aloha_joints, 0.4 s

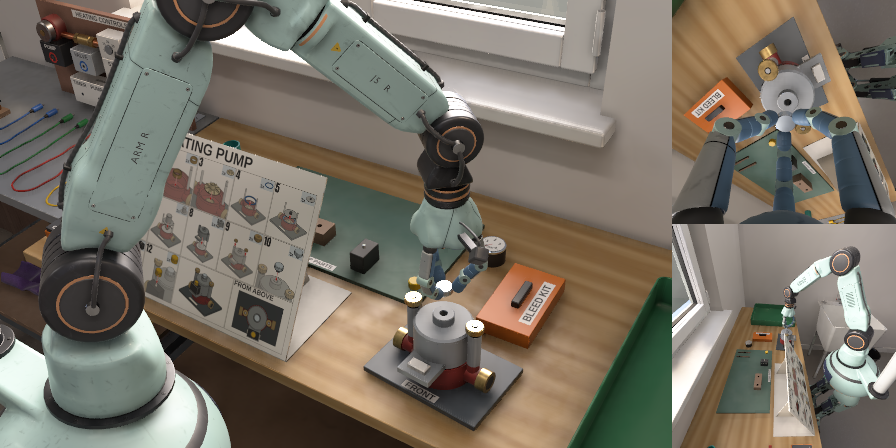R joints 40 19 112 8 44 -161, 334 -284 176, 1 1 -100, -44 90 0, 20, tips 0 -17 147, 17 10 146, -14 9 146. Torso joints 280. Base. Camera -443 -704 936, 63 50 -59, 57 -82 -7
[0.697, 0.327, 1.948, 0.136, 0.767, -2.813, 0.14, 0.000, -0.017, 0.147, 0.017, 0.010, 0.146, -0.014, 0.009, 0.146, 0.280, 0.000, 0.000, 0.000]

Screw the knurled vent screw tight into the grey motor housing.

[0.715, 0.332, 1.966, 0.130, 0.745, -2.898, 0.03, 0.000, -0.010, 0.144, 0.010, 0.005, 0.143, -0.009, 0.004, 0.143, 0.280, 0.000, 0.000, 0.000]
